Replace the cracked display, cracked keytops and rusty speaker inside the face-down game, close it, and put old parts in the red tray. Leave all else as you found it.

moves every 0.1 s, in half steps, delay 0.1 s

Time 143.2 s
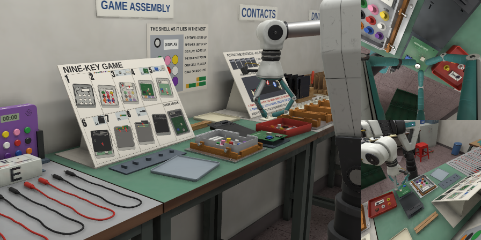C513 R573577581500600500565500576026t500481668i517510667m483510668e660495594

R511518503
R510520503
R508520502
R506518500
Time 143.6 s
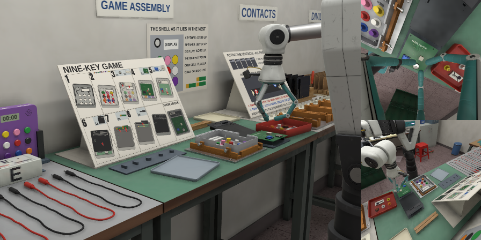C513 R574580582500600500565500576026t500481668i517510667m483510668e661495593

R504512499
hold
hold
hold
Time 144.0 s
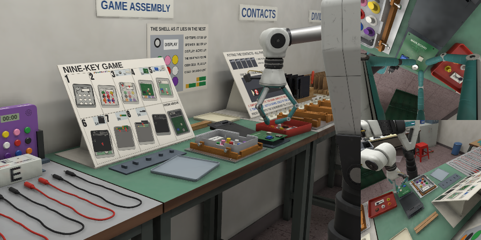C513 R575582582500600500565500576026t500481668i517510667m483510668e662496593

hold
hold
R499496498
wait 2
R499508498
R499520498
R499532496
R499538496
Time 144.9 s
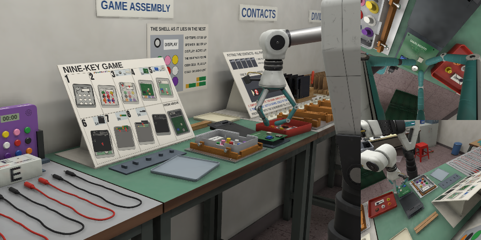C513 R575585582500600500565500576026t500481668i517510667m483510668e661497594

R499536496
R499530498
R501520498
R501512498
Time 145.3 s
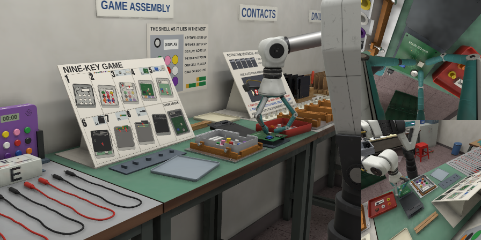C513 R574591582500600500565500576026t500481668i517510667m483510668e660498594

R501506498
hold
hold
Rt500503500i498499500m502499500
Rt500505500i496498500m504498500
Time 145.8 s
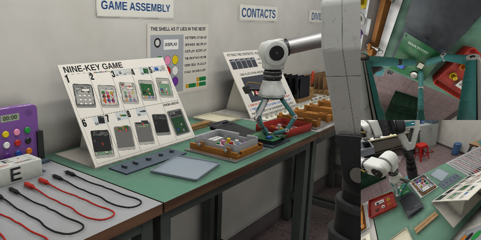C513 R575592582500600500565500576026t500481667i517510667m483510668e660498594

Rt500505500m504498500
Rt500505500i496498500m504497500
Rt500505500i496498500m504497500
Rt500499500i500500501m501500500
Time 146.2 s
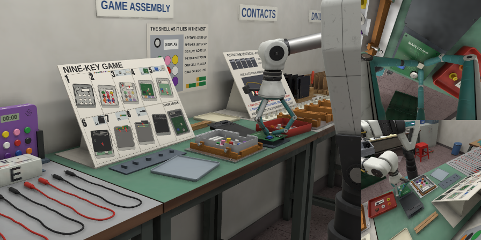C513 R575592582500600500565500576015t500487667i512507667m488507668e660498594

Rt500501499i498498498m503499498
Rt500504497i495497496m506497496
Rt500506497i493496496
R499498496
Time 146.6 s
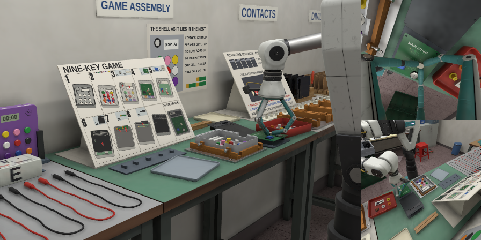C513 R575592582500600500565500576013t500488667i512507667m489506667e660498594

Rt500504498m506497497
hold
hold
R501488498
R499476498
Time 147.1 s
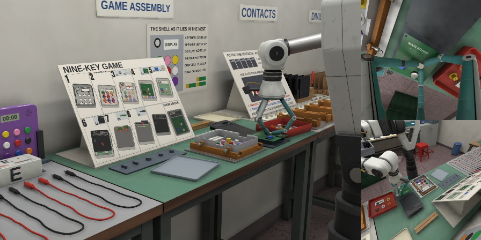C513 R574592582500600500565500576013t500488667i512507667m489507667e660498594

R495458494
R486446485
R463442464e465480512
R436448443e426476524
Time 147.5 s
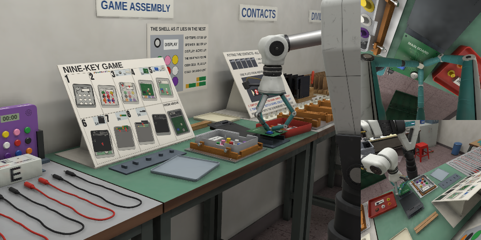C513 R574587581500600500565500576013t500489666i512507667m489507667e660497594

R414466424e395478531
R404482417e376484529
R401492412e370490523
R403498412e368494514
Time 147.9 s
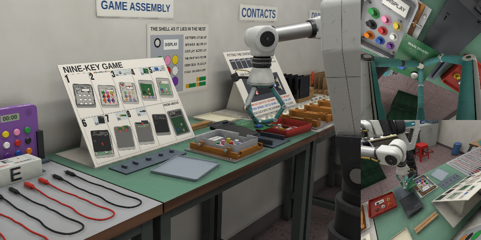C513 R562581571501600500565500576013t500489666i512507667m489506667e644493599

R412504419e377500505
R423512431e396504500
R444516450
R466516467
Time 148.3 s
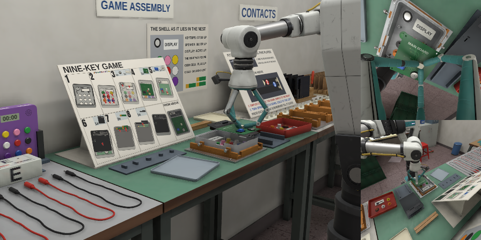C513 R546581558501600500565499576013t500489666i512507667m489506667e621492600

R484510483
R494504492
R499500496499500502500
hold
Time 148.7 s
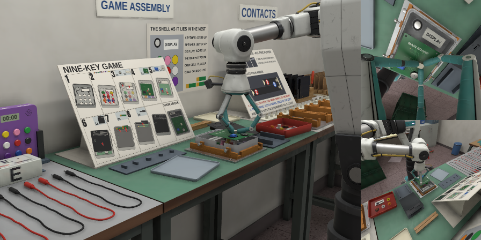C513 R542584554501600500565500576013t500489666i512507667m489506667e615494600

hold
R501504498502500499500i493498496m507497496
R500510500503502497500
R500514500
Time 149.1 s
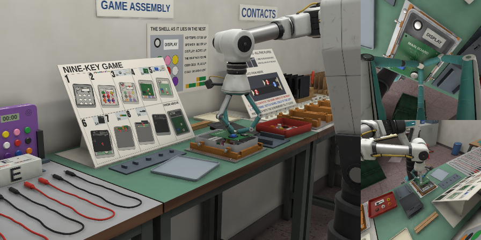C513 R542584554500600500565500576013t500489666i512507667m489507667e614494600

R500514500
R501512498
R501508498
R499508496
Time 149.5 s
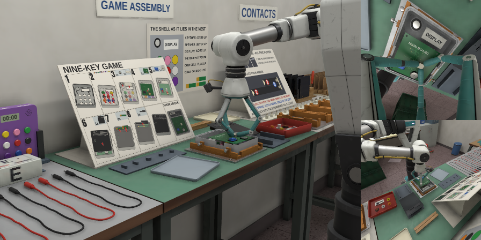C513 R542587554501600501566498575013t500489666i512507667m489507667e614495600

R499508496
R501508496
R501508498
hold
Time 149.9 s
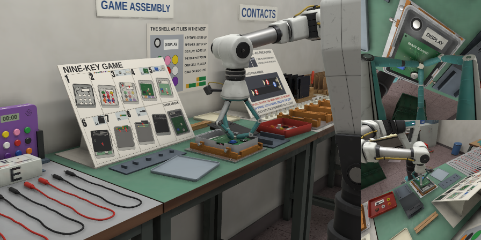C513 R542588554501600501566498575013t500489666i512507667m489507667e613496600

hold
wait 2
Rt500501499i496499498m504498498
Rt500501500i499500500m501500500
Rt500499500i501500500m499500500
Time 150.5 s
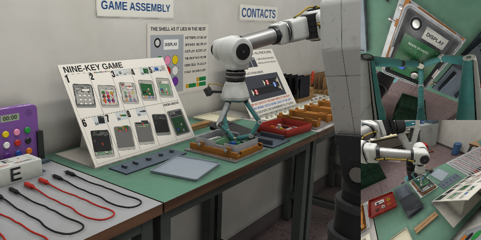C513 R542589554501600501566498575014t500488667i513508667m488507667e613496600

Rt500498500i502501500m498501500
Rt500497500i502501500m498501500
Rt500497500i502502500m498502500
Rt500495500i503502500m497502500
Rt500496501i502501500
Rt500497501
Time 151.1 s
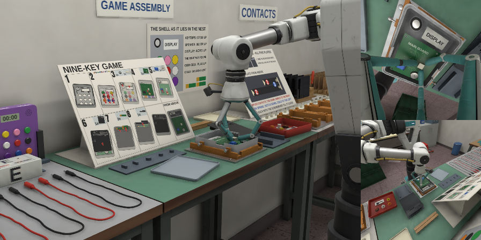C513 R542589554501600501566498575023t500483666i516510667m485509667e613496600

Rm499500500
R501494496t500498501
R501486498
R500468500502490501500
R500446506502472501500
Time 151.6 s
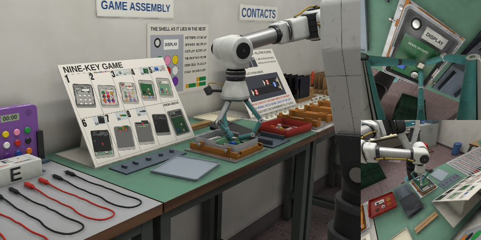C513 R542588554501600501566498575026t500480668i516510667m483510667e614496600

R500436521502452501500
R499436539503438503500
R497450558503432503500e544474501
R498466570503428503500e549486502
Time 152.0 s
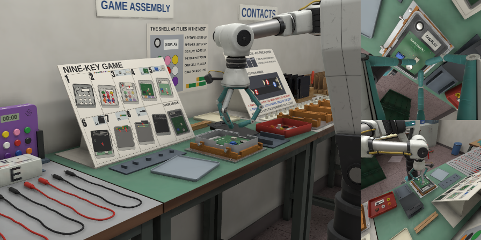C513 R541578560499600503538498592026t500480668i516510667m483509667e619491600

R496480582506426502500t500501499m501500499e549496502
R497490591506424502500t500504498i497498499m504498498e550502501
R496494597506424502500t500502500i499499500m502499500
R497498599508422502500t500501500i499499500m501499500
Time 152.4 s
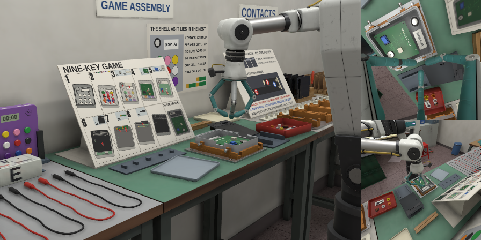C513 R541575575496600504496496600021t500483666i515509667m486508666e626490600

R497500599508422500500t500503499i496498499m504498499
R496498601508422500500t500501500i499500500m501499500
R497498599510424501500t500503499i497498499m503498499
R496500595510424501500t500499501i502501501m498501501
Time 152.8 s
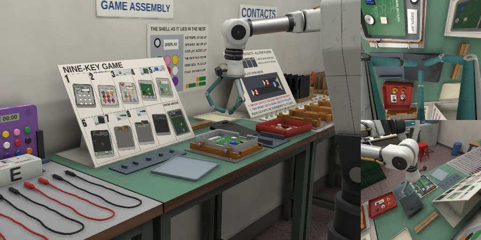C513 R540575590494600505458493591017t500485666i513508666m488507666e631491600

R497506587510432501500t500499501
R497512579508446500500i502501501
R498518562506464500500m499501501
R499522544
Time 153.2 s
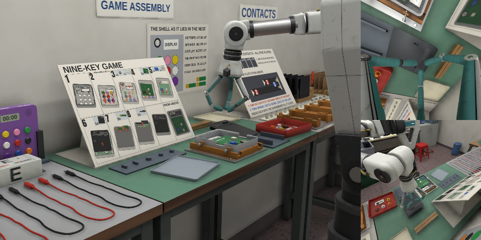C513 R539577605491599507428489569019t500484667i514508667m486508667e634493600

R499518525502492501500
hold
hold
hold
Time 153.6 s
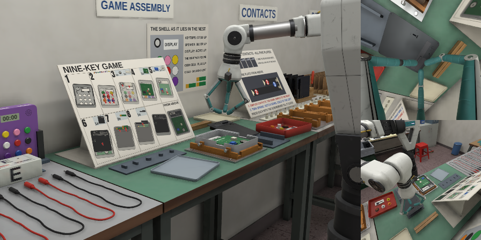C513 R539580610491599508425488565020t500484667i514508667m486508667e634494600

hold
R501510498
R502524499498502501500e502506501
R502536499
R502538499498502501500
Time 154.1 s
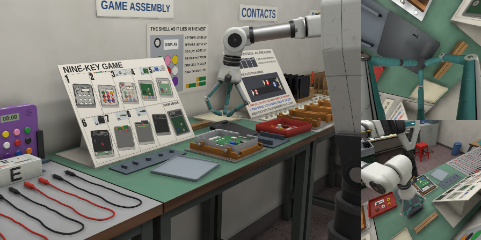C513 R539583610490599507425488565020t500484667i514508667m486508667e634495600

R499534498498500501500
R499528498
R498520499
R499512498
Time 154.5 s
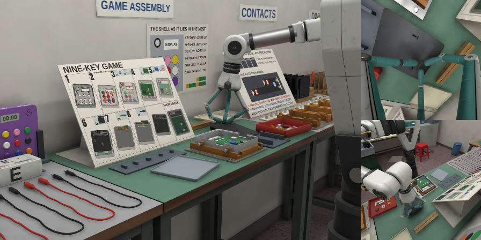C513 R539589610490599506425489565020t500484667i514508667m486508667e633497600

R501506498
hold
Ri500500501
Rt500505501i496498501m504497501
hold
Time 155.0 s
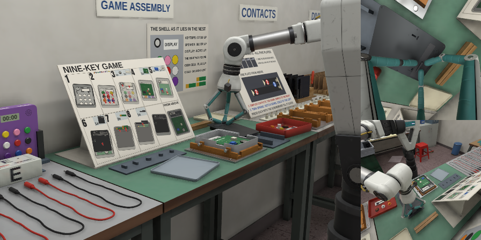C513 R539590611490599506425488565020t500484667i514508667m486509667e633497600

Rt500505500i496498500m504497500
Rt500505500i496497500m504497500
Rt500501500i496497500m500499500
Ri496497500
